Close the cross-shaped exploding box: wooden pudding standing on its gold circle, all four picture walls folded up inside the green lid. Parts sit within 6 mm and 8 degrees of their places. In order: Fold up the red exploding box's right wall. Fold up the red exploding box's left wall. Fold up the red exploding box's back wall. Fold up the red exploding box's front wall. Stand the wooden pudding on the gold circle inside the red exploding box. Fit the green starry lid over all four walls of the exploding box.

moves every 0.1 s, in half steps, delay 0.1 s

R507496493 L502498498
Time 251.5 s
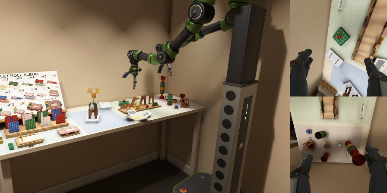C516 R549594787500600500431500572126t500425646i512574647m488574647e597506744 L470605725467588535561548436126t500575645i512426647m488426647e538543654

hold
R503498492502498502500
R497502490503496504500e499516494
R488508486505494507500e502528486
R480514483507492511500e505544480
R473520478508490513500e506552472
R465524473510486515500e507558465
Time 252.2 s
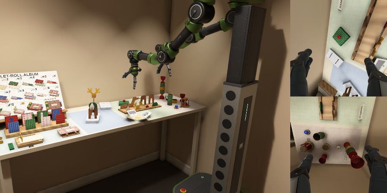C516 R547595786497600502429496570126t500425646i512574647m488574647e597510742 L470605725467588535561548436126t500575645i512426647m488426647e538542654

R460526467512484520500
R457526460513482522500
R458524452513480524500
R459522444515478526500
R462518437515476528500
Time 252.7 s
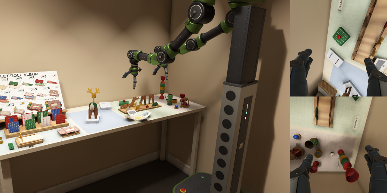C516 R538601780484598508423482561126t500425646i512574647m488574647e601526733 L470605725467588535561548436126t500575645i512426647m488426647e538543654

R467512429517474528500
R473506424517474528500
R480498419517474528500
R491490416517474528500
R499482413517474528500
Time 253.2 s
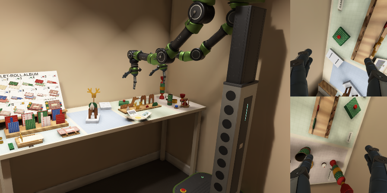C516 R530603766463592514419461545126t500425646i512574647m488574647e609544719 L470605725467588535561548436126t500575645i512426647m488426647e538543654

R507476412515474528500
R515472415515476526500
R518468420513478524500
R524466426511480522500
R525466433510482519500
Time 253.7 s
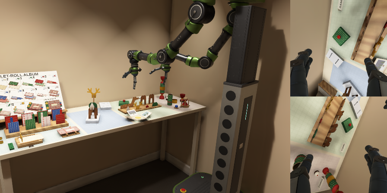C516 R531599750445582516422443526126t500425646i512574647m488574647e624557705 L470605725467588535561548436126t500575645i512426647m488426647e538542654

R526468441508484517500
R523472450508486513500
R519476462507490511500
R513482474
R508490483501496504500
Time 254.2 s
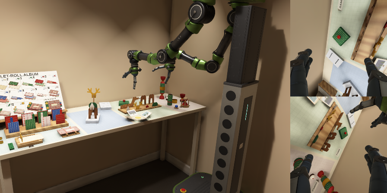C516 R535593738434574514427433514126t500425646i512574647m488574647e634562697 L470605725467588535561548436126t500575645i512426647m488426647e538542655

hold
hold
hold
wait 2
R504496499
hold
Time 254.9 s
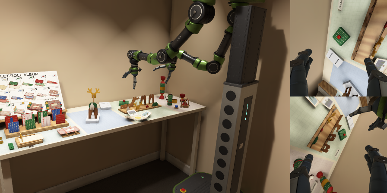C516 R536591736433573513428432512126t500425646i512574647m488574647e636563696 L470605725467588535561548436126t500575645i512426647m488426647e538542655

R504496499
hold
hold
R504502497t500501500i500499500m500499500 L499496496
R509514477502494496500t500509500i500491500m500491500 L481484488504496502500
R514530455503488492500t500512500i500488500m500488500 L458470479507492507500
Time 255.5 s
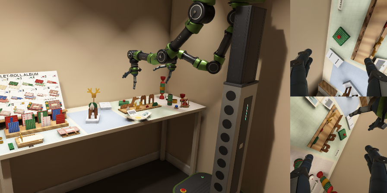C516 R536591736433573513428432512126t500426646i512573647m488573647e636563696 L470605725467588535561548436126t500575645i512426647m488426647e538542655

R525548429506480487500t500511500i500489500m500489500 L434452463511486511500
R534562408507474481500t500510499i500490499m500490499 L416440451512484514500
R544570397509470479500t500511500i500489500m500489500 L405432439512482514500
R552574394509468477500t500511500i500489500m500489500 L402428435512480516500
R560574397511466477500t500512500i500488500m500488500 L402426429512480516500
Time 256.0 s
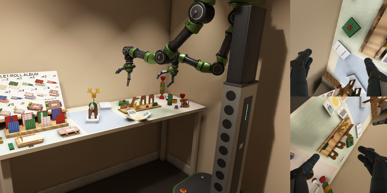C516 R542602721440579507420440498093t500444646i512554647m488554647e641565691 L455595717457582537562557446126t500575645i512426647m488426647e534543650

R565574400511464475500t500511500i500489500m500489500 L407426427512480516500
R573572405511464475500t500511500i500489500m500489500 L411426422512480516500
R580572408511464475500t500511500i500488500m500488500 L416424419512480518500
R588568413513462475500t500512500i500488500m500488500 L418424413512480518500
R595566418513460475500t500504499i500497499m500497499 L423422409510480517500
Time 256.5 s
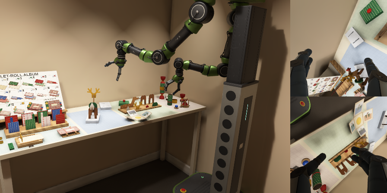C516 R556617701453588501415455473060t500461646i512538647m488538647e652567686 L436580702444574537562567460126t500575645i512426647m488426647e529543643

R601564424515458476500t500515497i500488498m500488498 L427422408510480517500
R603562433515458476500t500504499i500497499m500497499 L432422404510480519500
R598554446515462478500t500515497i500488498m500488498 L436424403510480519500
R586542459513468479500t500496501i500502501m500502501 L440424400508480519500
R558526475510478487500 L445424398508480517500
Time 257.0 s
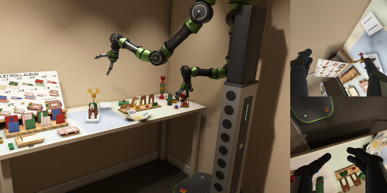C516 R575630687468595500420473446034t500475644i512526645m488526645e664567685 L421565683430564533558577473126t500575645i512426647m488426647e525543636

R532514488 L451426397506480517500
L461434410506482515500
L471448428504486513500
L484466456
hold
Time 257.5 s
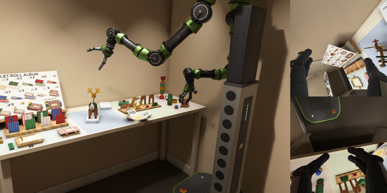C516 R581633685472596501424478439046t500468645i512531646m488531646e668567685 L412552665421555527552584483126t500575645i512426647m488426647e522543629

L501490492
hold
hold
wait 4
L506496501
hold
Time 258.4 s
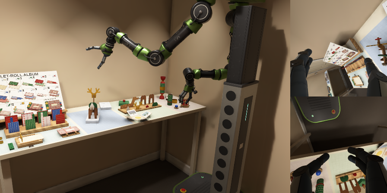C516 R581633685472596500423478439046t500468645i512531647m488531647e668567685 L411551663420554526552584484126t500575645i512426647m488426647e521543628

L506496499
hold
L504496499
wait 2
B501502500
B505507500
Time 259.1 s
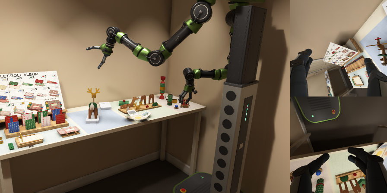C516 R581633685472596500423478439046t500468645i512531647m488531647e668567685 L411551663420554526552584484126t500575645i512426647m488426647e521543627

B510515500
B515524500
R494500497 L492506497500500500500 B521532500
L491506495 B526539500
B529545500
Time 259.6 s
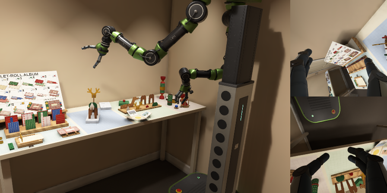C516 R570632683472596500424478440046t500468645i512531647m488531647e656567683 L401550661420554526551584484126t500575645i512426647m488426647e510543625

B532550500
B534553500
B535555499
B536556499
B536555500
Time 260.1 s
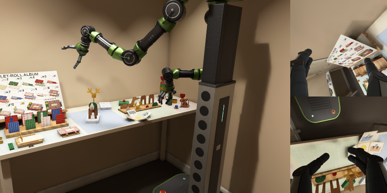C516 R537633677472596500423478440046t500468645i512531647m488531647e624567677 L367551655420554526551584484126t500575645i512426647m488426647e477543619

B535554500
B533551500
B530546500
B526540500
B522534500
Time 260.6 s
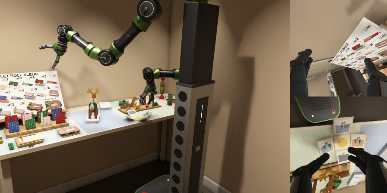C516 R502633670472596501423478440046t500468645i512531647m488531647e591567671 L333551648420554526551584484126t500575645i512426647m488426647e444543613

B517527500
B512519500
B506510500
hold
hold
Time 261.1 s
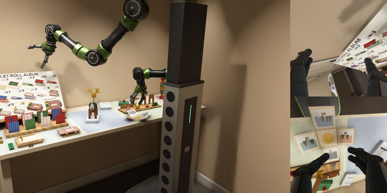C516 R487633667472596501423478440046t500468645i512531647m488531647e576567668 L317551645420554526551584484126t500575645i512426647m488426647e429543610

hold
hold
hold
hold
hold
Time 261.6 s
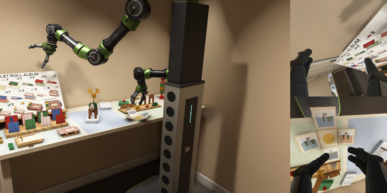C516 R488632667472596500423478440046t500468645i512531647m488531647e575567668 L319551646420554526551584484126t500575645i512426647m488426647e429543610

hold
hold
R526504515496500499500
R547510530492500499500
R572524550488498496500
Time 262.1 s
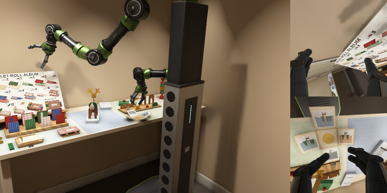C516 R488633668472596500423478440046t500468645i512531647m488531647e576567668 L318551646420554526551584484126t500575645i512426647m488426647e428543610

R591536562485498494500
R602548568483498494500
R602558568483498494500
R590562556484498496500
R569558543486498496500
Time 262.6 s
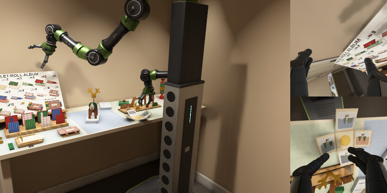C516 R505640679476596489423474441046t500468645i512531647m488531647e589565664 L318551646420554526551584484126t500575645i512426647m488426647e428543610

R543540526
R525524513
hold
hold
hold
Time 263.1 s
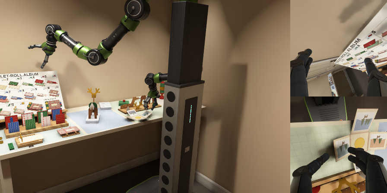C516 R513648685478596483423472442046t500468645i512531647m488531647e592564660 L318551646420554526551584484126t500575645i512426647m488426647e428543610

hold
R500512498t500503500i500496500m500496500
R497526496t500504500i500495500m500495500
R493534493t500504500
R491536491t500504500i500495500m500495500
R491530493t500504500i500495500m500495500
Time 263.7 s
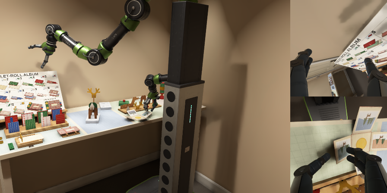C516 R513651685478596484423472442039t500471645i512527646m488527646e590565660 L318551646420554526551584484126t500575645i512426647m488426647e428543610

R495522493t500504500i500495500m500495500
R497514496t500504500i500495500m500495500
Rt500504500i500495500m500495500
Rt500504500i500495500m500495500
R502498500t500504500i500495500m500495500
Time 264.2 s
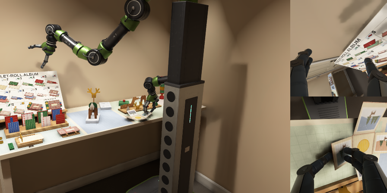C516 R511656683478596484423472442026t500477645i512520646m488520646e588565662 L318551646420554526551584484126t500575645i512426647m488426647e428543610

Rt500504500i500495500m500495500
R502496498t500504500i500495500m500495500
Rt500504500i500495500m500495500
Rt500504500i500495500m500495500
R500496498t500500501i500499500m500499500
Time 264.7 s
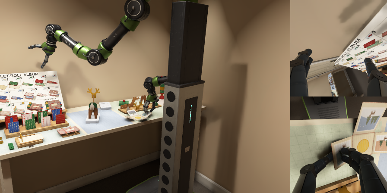C516 R511655683478596484423472442014t500482645i512513647m488513647e588565662 L318551646420554526551584484126t500575645i512426647m488426647e428543610

R500494498t500503499i500497499m500497499
R498492498t500507497i500495497m500495497
R494488497t500508496i500494497m500495497
R488488502502490496500m500495498
R479488507505478493500t500506498i500494498m500494498
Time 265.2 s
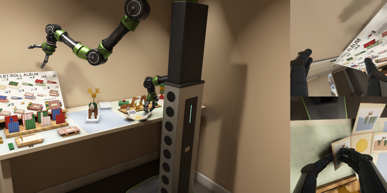C516 R511654683478596483423472442008t500485644i512511646m488511646e588565662 L318551646420554526551584484126t500575645i512426647m488426647e428543610

R472490513509468489500m500495499
R468490514509464489500
R468492514511462489500
R466492512513464490500i500497499
R469490504518468484500
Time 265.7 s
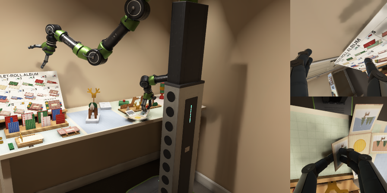C516 R505652685486598485435480427004t500487644i512509645m488509645e582566664 L318551646420554526551584484126t500575645i512426647m488426647e428543610

R470488496525474481500
R471486488531478480500
R472488484535480478500i500497499
R470490480537480481500
R473492476537480481500
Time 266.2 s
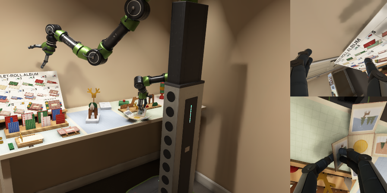C516 R499650685500600500449501414004t500488644i512508645m488508645e572567667 L318551646420554526551584484126t500575645i512426647m488426647e428543610

R473496474537480481500
R475498473537480483500
R475500473537480483500
R480502471536480485500i500498500
R482502467528486489500t500504499
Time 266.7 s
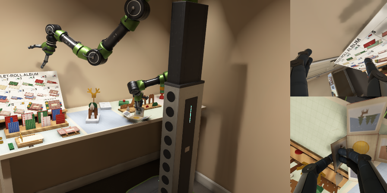C516 R494649680511596527463529412002t500488644i512507645m488507645e559567665 L318551645420554526551584484126t500575645i512426647m488426647e428543610

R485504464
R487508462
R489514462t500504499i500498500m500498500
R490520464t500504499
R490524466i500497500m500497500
